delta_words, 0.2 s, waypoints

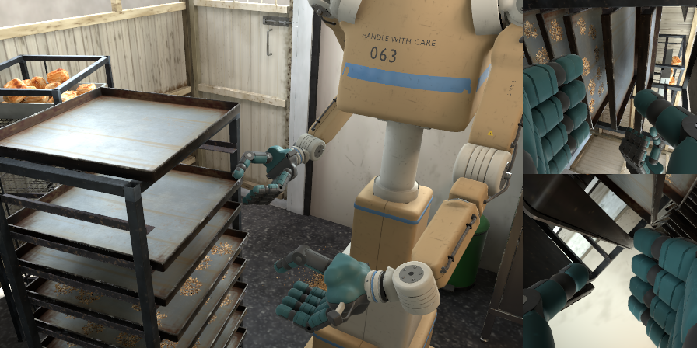R -36 623 1195, -73 15 -66, 57 66 -48, 47, tips 0 -38 180, 43 35 184, 14 35 184, -14 35 184, -43 35 184. L 64 651 790, -82 34 46, -30 -94 16, 54, tips 0 41 180, 43 -38 183, 14 -38 183, -14 -38 183, -43 -38 183. Camera 1594, 0 44 90, 100 0 0

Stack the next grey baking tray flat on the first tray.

R left 7 down 7 away 6 cw 3 open 1t500500500i500500500m500500500r500500500l500500500 L right 0 close 1t500500500i500500500m500500500r500500500l500500500
